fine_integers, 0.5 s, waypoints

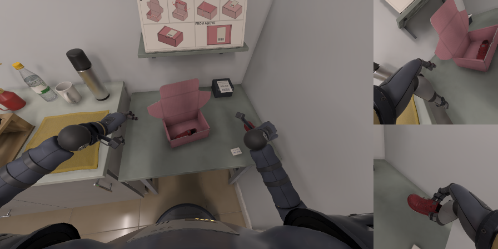R 467 -362 110, 34 -15 -93, 38 -88 28, 29, tips 15 23 124, 24 68 126, 6 66 125, -10 43 56, -22 41 51. L 470 227 173, 22 -9 -97, -92 32 -24, 96, tips 15 13 123, 24 -106 124, 6 -106 125, -10 -40 66, -22 -39 60. Base. Head -3 54. Camera 123 -4 672, 59 -3 -81, -5 -100 0
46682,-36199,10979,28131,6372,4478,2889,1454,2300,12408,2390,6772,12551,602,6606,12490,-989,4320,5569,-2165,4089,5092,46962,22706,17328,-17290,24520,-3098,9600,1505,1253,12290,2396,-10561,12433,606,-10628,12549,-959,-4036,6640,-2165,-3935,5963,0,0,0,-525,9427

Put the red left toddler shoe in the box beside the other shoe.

49469,-29884,12177,27010,11563,5091,1401,1688,4578,11793,2243,5457,12238,602,5706,12189,-1002,4347,5553,-2165,4189,5092,46968,22713,17310,-17293,24521,-3096,9600,1509,1271,12350,2400,-10577,12461,600,-10595,12538,-960,-4044,6642,-2131,-3928,5897,2,0,-3,-544,9434
